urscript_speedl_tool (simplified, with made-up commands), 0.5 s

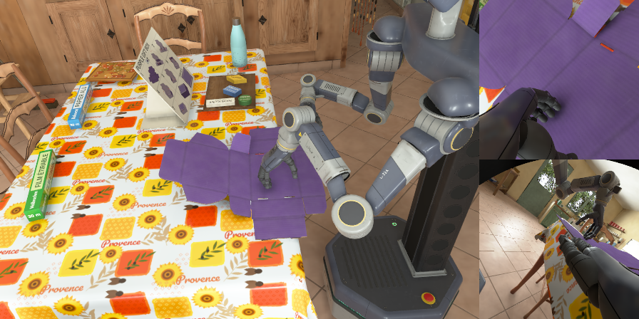R 203 901 1246, -10 87 -48, -14 -49 -86, 30, tips 55 104 74, 27 144 96, 5 154 102, -17 145 98, -39 121 88. L 67 804 903, 29 96 -3, 95 -29 -14, 69, tips 15 -7 125, 22 -93 125, 4 -89 126, -12 -86 122, -27 -88 109. Base. Camera 1593, -5 62 78, 100 8 0

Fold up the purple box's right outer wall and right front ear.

right: speedl(in_tool([-0.057, 0.067, 0.049, -0.01, 0.00, 0.00]), a=5)
right: rq_move(175)
right: set_thumb([0.000, 0.000, 0.000])
right: set_index([0.000, 0.000, 0.000])
right: set_middle([0.000, 0.000, 0.000])
right: set_ring([0.000, 0.000, 0.000])
right: set_little([-0.001, 0.001, -0.002])
left: speedl(in_tool([-0.001, -0.002, 0.000, 0.00, 0.00, 0.00]), a=5)
left: rq_move(67)
left: set_thumb([0.000, 0.000, 0.000])
left: set_index([-0.002, 0.014, 0.002])
left: set_middle([0.000, 0.005, -0.001])
left: set_ring([0.000, 0.000, 0.000])
left: set_little([0.000, 0.000, 0.000])
set_base([0.000, 0.000, 0.000])
